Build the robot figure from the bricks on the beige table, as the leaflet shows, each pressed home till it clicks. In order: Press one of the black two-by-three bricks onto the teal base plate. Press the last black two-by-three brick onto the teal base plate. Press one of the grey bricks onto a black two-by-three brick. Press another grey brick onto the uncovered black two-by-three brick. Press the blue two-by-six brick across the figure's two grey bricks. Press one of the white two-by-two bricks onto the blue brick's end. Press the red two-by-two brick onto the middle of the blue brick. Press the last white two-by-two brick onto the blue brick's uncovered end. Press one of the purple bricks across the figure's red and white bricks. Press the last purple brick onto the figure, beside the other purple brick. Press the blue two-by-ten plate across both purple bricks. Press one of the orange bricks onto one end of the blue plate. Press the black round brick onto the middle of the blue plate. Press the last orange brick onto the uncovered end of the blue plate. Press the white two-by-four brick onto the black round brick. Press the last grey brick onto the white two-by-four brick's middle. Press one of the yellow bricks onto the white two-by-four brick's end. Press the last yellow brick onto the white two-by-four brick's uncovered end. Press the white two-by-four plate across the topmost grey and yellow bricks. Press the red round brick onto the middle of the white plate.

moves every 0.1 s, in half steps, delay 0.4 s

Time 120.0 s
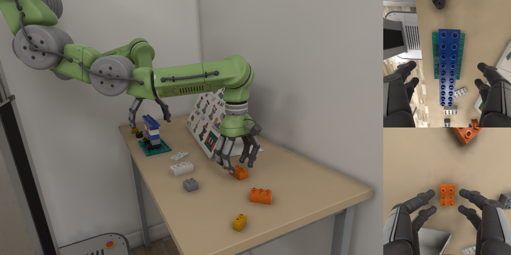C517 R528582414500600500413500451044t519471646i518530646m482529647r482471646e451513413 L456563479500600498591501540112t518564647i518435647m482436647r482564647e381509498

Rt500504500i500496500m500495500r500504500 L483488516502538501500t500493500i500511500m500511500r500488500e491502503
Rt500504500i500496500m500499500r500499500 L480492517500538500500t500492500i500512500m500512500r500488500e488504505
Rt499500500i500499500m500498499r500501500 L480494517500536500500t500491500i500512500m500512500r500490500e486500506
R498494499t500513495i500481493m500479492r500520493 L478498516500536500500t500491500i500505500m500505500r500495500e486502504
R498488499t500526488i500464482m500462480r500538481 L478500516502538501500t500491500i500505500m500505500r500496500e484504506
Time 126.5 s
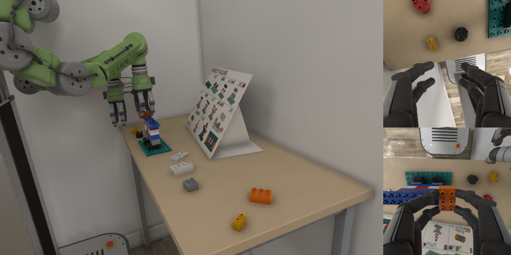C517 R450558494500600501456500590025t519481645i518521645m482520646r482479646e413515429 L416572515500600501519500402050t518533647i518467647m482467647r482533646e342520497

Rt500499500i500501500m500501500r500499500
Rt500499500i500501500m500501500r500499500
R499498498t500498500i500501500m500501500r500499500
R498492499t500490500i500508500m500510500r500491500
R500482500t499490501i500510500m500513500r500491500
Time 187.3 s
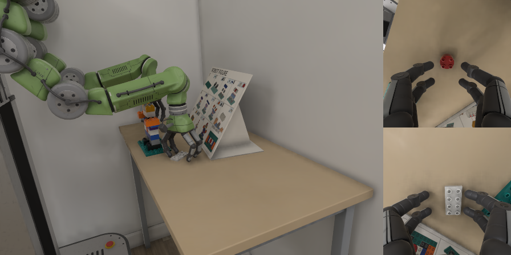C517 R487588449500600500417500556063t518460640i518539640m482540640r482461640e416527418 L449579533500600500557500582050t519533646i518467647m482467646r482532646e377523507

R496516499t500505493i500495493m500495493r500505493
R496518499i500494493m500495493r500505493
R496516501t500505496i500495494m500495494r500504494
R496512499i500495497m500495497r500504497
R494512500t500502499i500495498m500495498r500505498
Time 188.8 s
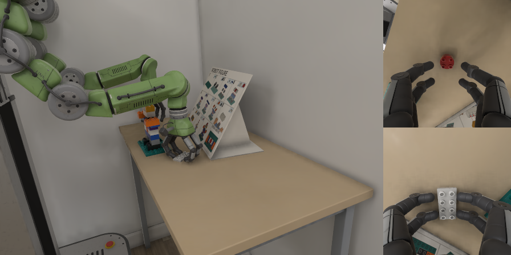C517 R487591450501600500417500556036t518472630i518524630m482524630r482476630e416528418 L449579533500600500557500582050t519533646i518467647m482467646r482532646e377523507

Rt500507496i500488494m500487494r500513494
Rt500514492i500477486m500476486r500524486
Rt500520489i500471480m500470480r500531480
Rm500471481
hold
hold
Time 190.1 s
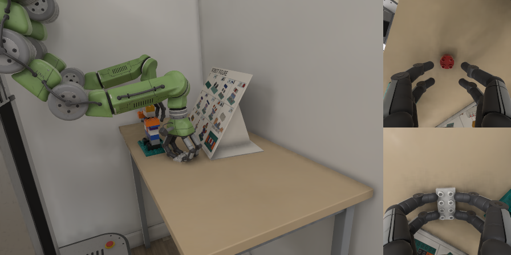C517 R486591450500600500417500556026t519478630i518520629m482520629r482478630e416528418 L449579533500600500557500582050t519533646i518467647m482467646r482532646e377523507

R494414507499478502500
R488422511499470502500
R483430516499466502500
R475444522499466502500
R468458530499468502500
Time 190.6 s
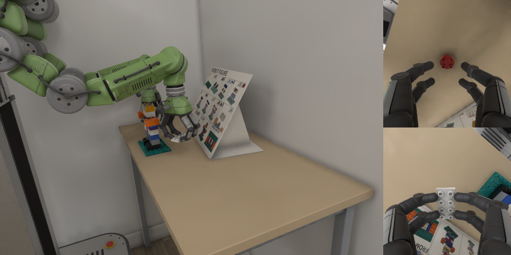C517 R486571450501600500415500553026t519478630i518519629m482520629r482478630e417523418 L449579533500600500557500582050t519533646i518467647m482467646r482532646e377523507

R459466538500466500500t500519488m500472482r500531478e487468502 Le500502500
R453468544500464500500
R451470546500464500500
R453470546500464500500
R452470548499464502500
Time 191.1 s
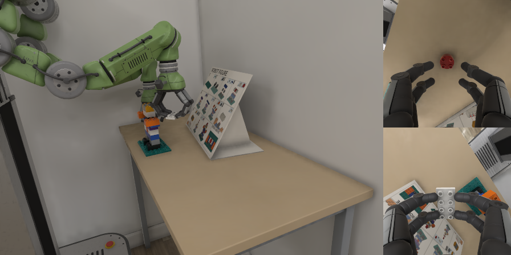C517 R481554455500600500403500526026t519478630i518519629m482519629r482478631e416514419 L449579533500600500557500582050t519533646i518467647m482467646r482532646e377523507

R451472546499464502500
R451472546501464502500
R453476544502466501500e498490512
R460494536502470501500e499506510 Le502496501
R471512527500476500500e498512508
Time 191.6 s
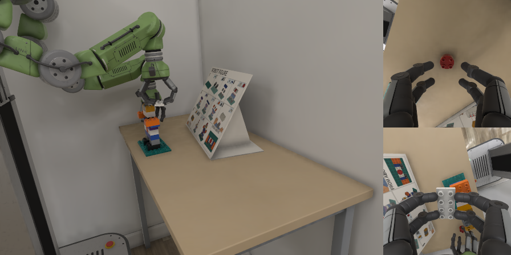C517 R468545468501600499400501491026t519478630i518520629m482519630r482478630e412506420 L449579533500600500557500582050t519533646i518467647m482467646r482532646e377523507

R483520514500486500500e499514504
R493522504501494502500e500520500 Le500502500
R498516499e500516500 Le500496500
R499510498
hold
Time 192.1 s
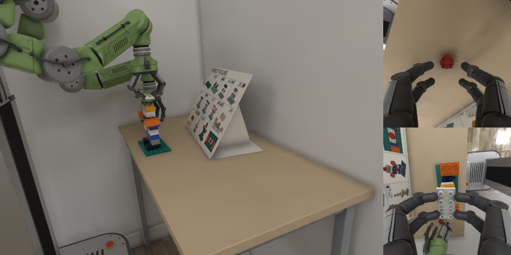C517 R457542479501600500407500462026t519478630i518520629m482519630r482478630e411505422 L449579533500600500557500582050t519533646i518467647m482467646r482532646e377523507

R498500499
hold
hold
hold
R498504499504500495500
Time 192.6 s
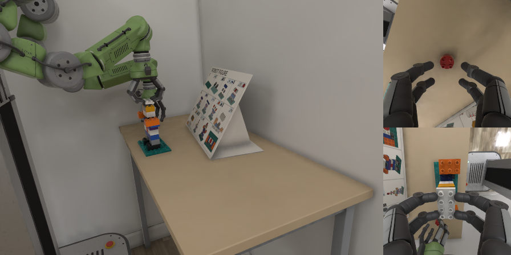C517 R456547479499600500408500460026t519478630i518520629m482519630r482478630e411508422 L449579533500600500557500582050t519533646i518467647m482467646r482532646e377523507

R496506499505500489500i501472482
Re489506488
R497502497
R499506498
R500508500
R500512500
R499518498
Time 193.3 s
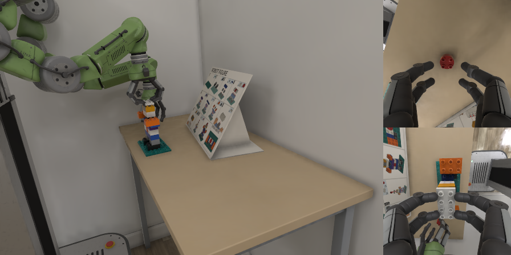C517 R456547480504600502409505460026t519478630i518520630m482520630r482478630e409510420 L449579533500600500557500582050t519533646i518467647m482467646r482532646e377522507

R497526497500500500500
R497534497i500471481m500472481r500530480
R497530497 L502500501
hold
hold
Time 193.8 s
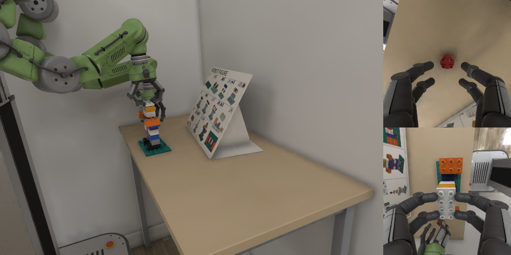C517 R456548480505600503408506460026t519478630i518520629m482520630r482478630e409511420 L449579532500600500557500582050t519533646i518467647m482467646r482532646e377522507

R497514497t499510496i500484493m500484493r500518492 L502516499t500495500i500505500m500505500r500495500
R497502497t500500501i500499500m500499500r500501500 L502532499500502500500
R498500499t500499500i500501500m500501500r500500501 L502530501t500495500i500505500m500505500r500495500
Rt500498499i500502500m500502500r500499500 L500518500t500495500i500505500m500505500r500495500
R497500497t500497500i500502500m500502500r500498500 L499508498t500495500i500505500m500505500r500495500
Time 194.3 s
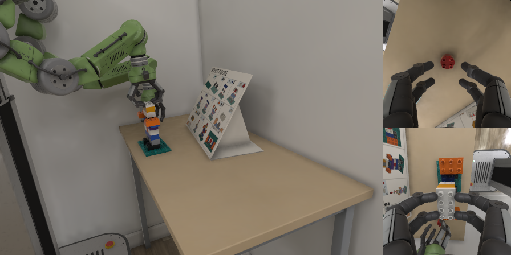C517 R456549480506600504409507460027t519477630i518520629m482520629r482478630e409512420 L449579532500600500557500582050t519533646i518467647m482467646r482532646e377522507

R497498497t500497500i500502500m500502500r500497500 Lt500495500i500505500m500505500r500495500
R498492499t500492503i500510501m500510501r500490501 L498500499500500500500t500495500i500505500m500505500r500495500
R499482498t500490508i500516509m500516509r500483509 Lt500495500i500505500m500505500r500495500
R501468496500502500500t500490508r500487508 Lt499500500i500501500m500505500r500495500
R505458491500506500500r500494505 Lt500501500m500505500r500495500
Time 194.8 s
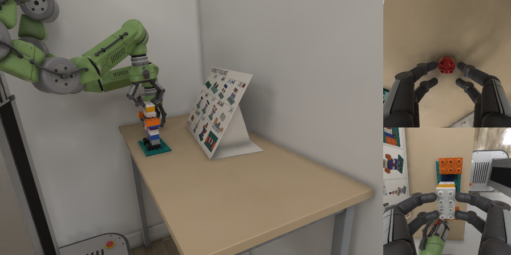C517 R456549479505600503408505460030t519475630i518521629m482521629r482476630e409512420 L450585532500600500558500582035t519525646i518474647m482474646r482525646e377524507

R520458475500512500500t499497502r500500501 Lm500505500r500495500
R534468456499518502500 Lm500505500r500495500
R549480440499522502500e506488493 Lm500505500r500495500
R562488427498526501500e510498495 Lm500505500r500495500
R568494418498528501500e514498496 Lm500505500r500495500
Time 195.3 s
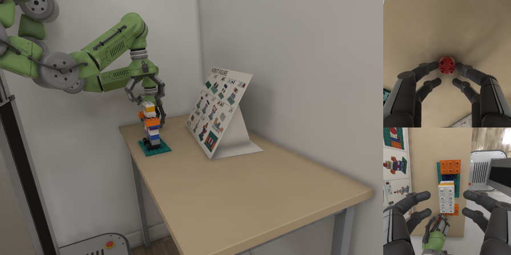C517 R457543479505600503408505462059t519463638i518537638m482537638r482461638e409508420 L450585532500600500558500582030t518523647i518477647m482482646r482518646e377524507

R569496416498528499500 Lm500505500r500495500
R569498416498528499500 Lm500505500r500495500
R568498418498528501500 Lm500505500r500495500
R570498419498528501500 Lt500494498i500510497m500508496r500492496
R574498420498528499500 Lt500480492i500529488m500525485r500475485
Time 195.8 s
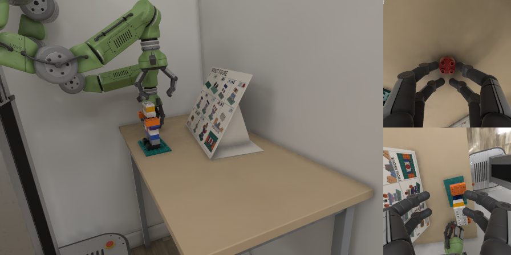C517 R469538464503600502402504480060t518462639i518538638m482538638r482462638e412504418 L450585532500600500558500582030t519523647i518477647m482488647r482512647e377524507

R575500422498528499500 Lt500468484i500543475m500538470r500462470
R579502425498528499500 Lt500465481i500546470m500541465r500459465
R580504434500528500500 L498498499i500546470m500541466r500459466
R579504446501526498500e567490493 Lm500540467
R580510457499524498500e567486493 L498496499
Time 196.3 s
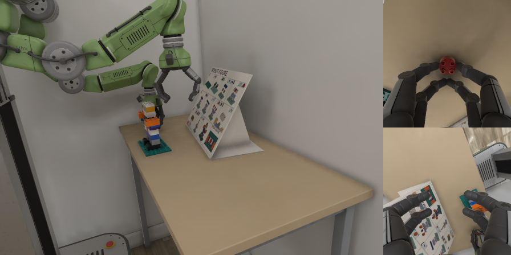C517 R491537439501600501400501509060t518462639i518538638m482538638r482462638e421502417 L450585532500600500558500582026t519522646i518479646m482494646r482505646e377524507

R579516465499524498500 L498490499
R568524474499522498500 L498474499500494500500
R551532484499518498500 L499458498500488500500
R528532492501512498500 L498444491500480500500
R509526498 L500434485500474500500
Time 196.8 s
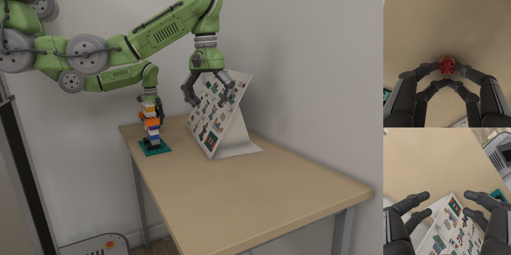C517 R513539423500600500406500534060t518462639i518538638m482538638r482462638e440500415 L450585532500600500558500582024t519520645i518479646m482495644r482504645e377524507

R499514502 L503430476500472500500
L504432466499470502500
R499498502 L507432456498468501500
L510434447498468501500
L512438439500466500500
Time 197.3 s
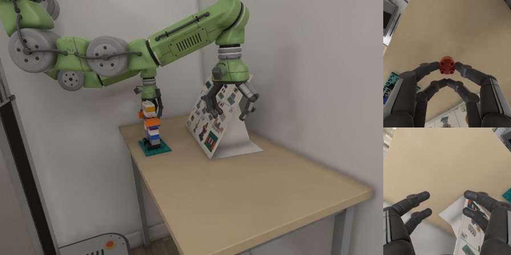C517 R525547418499600500412499547060t518462639i518538638m482538638r482462638e450502414 L450573531501600501546499589024t519520645i518479646m482495644r482504645e377521507

L514442431500464500500
L514446427498464501500
L515450423498464501500
L515452421500464500500
L515454421500466500500
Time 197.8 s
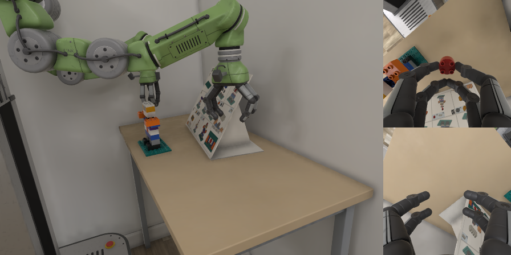C517 R525548419500600500412500547060t518462639i518538638m482538638r482462638e450503414 L453554518501600501517499599024t519520645i518479646m482495644r482504645e379515505

L513458422498466499500
L512466426498466499500
L510480438498472499500
L506496452498480499500
L502510471498488499500
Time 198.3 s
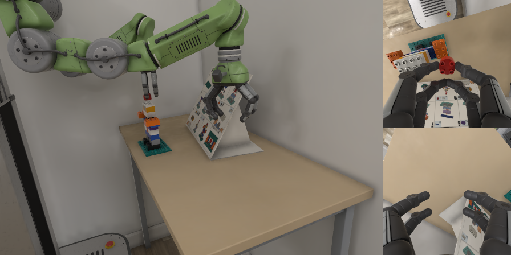C517 R525548419500600500412500547060t518462639i518538638m482538638r482462638e450503414 L457541497500600501483499598024t519520645i518479646m482495644r482504645e386506501

L501518490e504514499
L498516499e499508502
L498508501e499504502
L498504501e501502502
Le501502502
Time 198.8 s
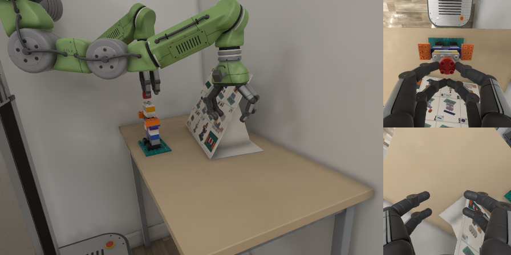C517 R525548418500600500412500547060t518462639i518538638m482538638r482462638e450503414 L460537481500600501461499592024t519520645i518479646m482495644r482504645e390503497

hold
hold
hold
hold
R497496503
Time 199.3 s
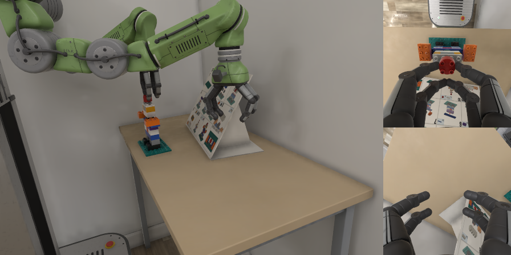C517 R525548418500600500411500547060t518462639i518538638m482538638r482462638e450503414 L461540481500600500461500592024t519520645i518479646m482495644r482504645e390504497

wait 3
L496500501498500499500
L496502501
L496504501498502499500
L498502501
L498502501
L498504501
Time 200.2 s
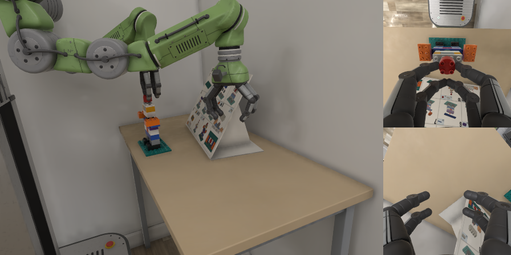C517 R525548419500600500412500547060t518462639i518538638m482538638r482462638e450503414 L460540481500600500461500592024t519520645i518479646m482495644r482504645e389504497

L498510501e499502502
L498514501t499468483i501547470e498502501
L496520501e498506501
R498500501 L496522501e496510501
L496520501e498508501
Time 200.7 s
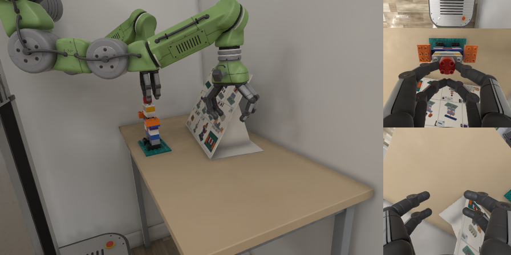C517 R525548419500600500412500547060t518462639i518538638m482538638r482462638e450503414 L460541481500600499461501592024t519520645i518479646m482495644r482504645e389505497

Le498510501
hold
hold
L496508501t500474488i500537481m500533477r500467477
L496500501t500491497i500514496m500512494r500487494
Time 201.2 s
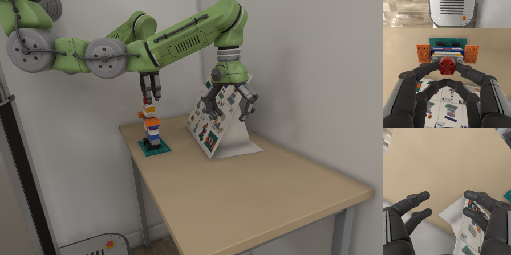C517 R525547419500600500412500547060t518462639i518538638m482538638r482462638e450503414 L460543481500600499461501592024t518520645i518480646m482495644r482504645e389504497

L498500501t500501500i500501500m500500501r500500501
Lt500501500i500499500m500499500r500501500
Lt500501500i500499500m500499499r500501499
L496498501t500502500i500499500m500499499r500501499
L498492501t500506500i500496500m500493500r500507500
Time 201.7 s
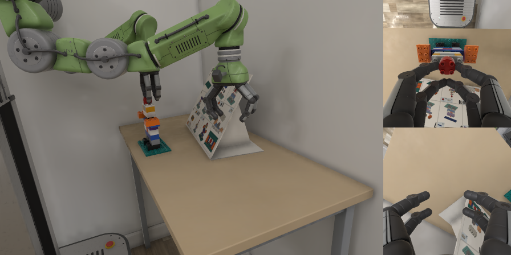C517 R525548419500600500411500547060t518462639i518538638m482538638r482462638e450503414 L460542481500600499461501592026t518521645i518479646m482494645r482505645e389504497

L498482501t500513501i500488500m500481501r500519501
L499468504t500517501i500483500m500474501r500527501
L499460510i500487500m500477501r500524501
L502468528t500506500i500494500m500485500
L508482548t500499500i500500501m500493500r500507500
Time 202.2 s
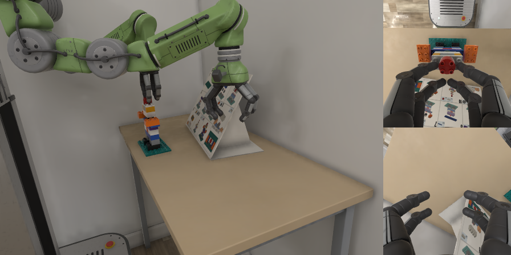C517 R525548419500600500412500547060t518462639i518538638m482538638r482462638e450503414 L460541481500600499461501592036t518526646i518475646m482489645r482510645e389504497

L514498571i500501500
L517510589
L519520597t500499500
L521524598
L520526600
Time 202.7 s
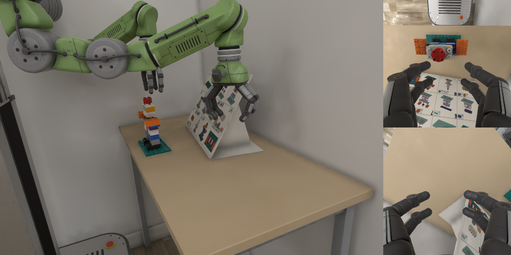C517 R525548419500600500412500547060t518462639i518538638m482538638r482462638e450503414 L461534487500600499461501592064t518540647i518461647m482463646r482537647e389498499

L520524600502500499500
L519526597
L519528597
L520530594
L519534589
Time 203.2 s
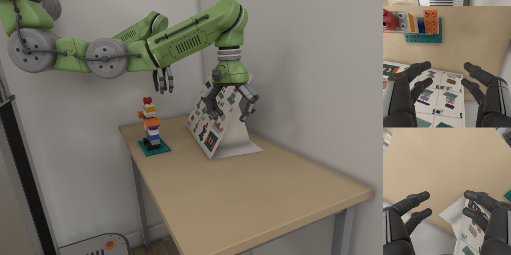C517 R525548419500600500412500547060t518462639i518538638m482538638r482462638e450503414 L468540515500600498461502592061t518539647i518462646m482463646r482538647e394500506

L516540578
L512544564502500499500
L508548548
L507550533
L503540518
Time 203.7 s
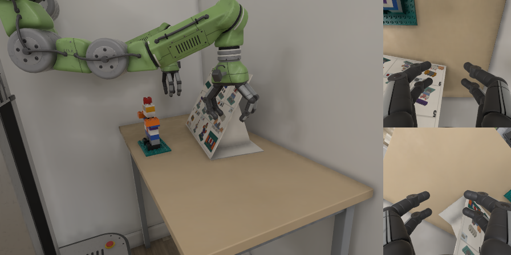C517 R525548419500600500412500547060t518462639i518538638m482538638r482462638e450503414 L473548539499600498461501592061t518539647i518462646m482463646r482538647e402502515

L501528504
L498514499
hold
hold
L498500499
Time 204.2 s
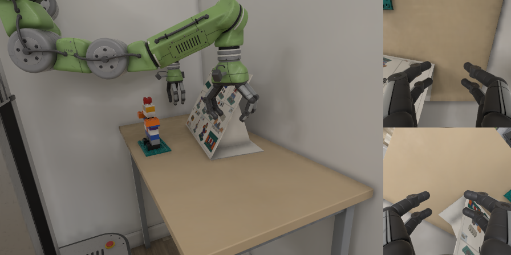C517 R525548419500600500412500547060t518462639i518538638m482538638r482462638e450503414 L476561551499600499461501592061t518539647i518462646m482463646r482538647e406506521

R498496499
R498486499
R498470499
R498446501
R498422501
R498406501
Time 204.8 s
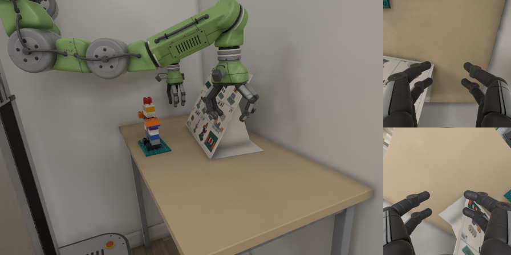C517 R525547419500600500411500547060t518462639i518538638m482538638r482462638e450503414 L476563551500600500461500592061t518539647i518462646m482463646r482538647e405508521

R496402499
R496404499
R498408499
R498426499
R498450501
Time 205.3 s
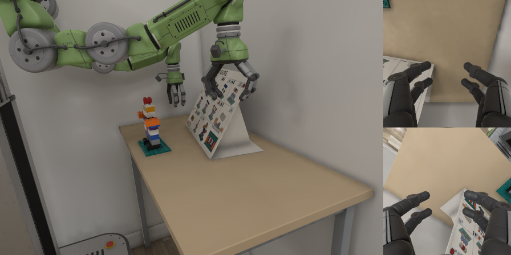C517 R525531419500600500412500547060t518462639i518538638m482538638r482462638e451493414 L476563551500600500461500592061t518539647i518462646m482463646r482538647e405508521

hold
R498498501
hold
hold
hold
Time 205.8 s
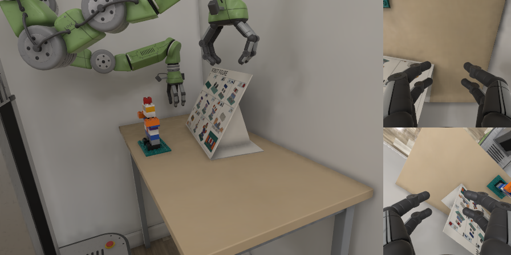C517 R525510419500600500412500547060t518462639i518538638m482538638r482462638e452475414 L476563551500600500461500592061t518539647i518462646m482463646r482538647e405508521

hold
hold
hold
hold
hold
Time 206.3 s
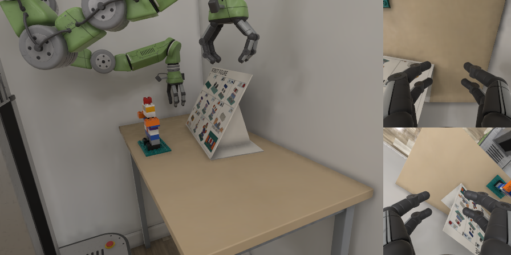C517 R525510419500600500412500547060t518462639i518538638m482538638r482462638e453475415 L476563551500600500461500592061t518539647i518462646m482463646r482538647e405508521

hold
hold
hold
hold
hold
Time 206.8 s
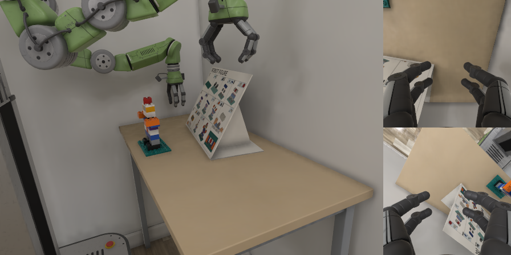C517 R525510419500600500412500547060t518462639i518538638m482538638r482462638e453475415 L476563551500600500461500592061t518539647i518462646m482463646r482538647e405508521

done
